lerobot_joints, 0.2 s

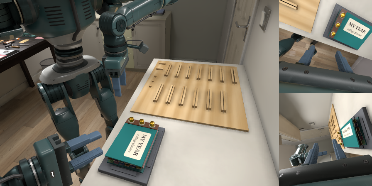R joints 81 41 -125 51 21 78 -37, 557 -209 175, 7 99 -14, 5 -14 -99, 40. L joints 94 13 -100 98 -88 80 -58, 405 -14 178, 1 -1 -100, 61 -79 1, 60. Torso joints 492. Base. Camera 863 -327 521, -63 54 -56, 68 73 -6
{"right_j1.pos": 81.3, "right_j2.pos": 40.6, "right_j3.pos": -124.5, "right_j4.pos": 50.7, "right_j5.pos": 21.1, "right_j6.pos": 78.1, "right_j7.pos": -37.4, "right_grip.pos": 36, "left_j1.pos": 93.9, "left_j2.pos": 13.4, "left_j3.pos": -99.8, "left_j4.pos": 98.3, "left_j5.pos": -87.8, "left_j6.pos": 79.8, "left_j7.pos": -58.2, "left_grip.pos": 55, "t1.pos": 491.6, "forward.pos": 0.0, "left.pos": 0.0, "turn_left.pos": 0.0}

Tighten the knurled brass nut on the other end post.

{"done": true}
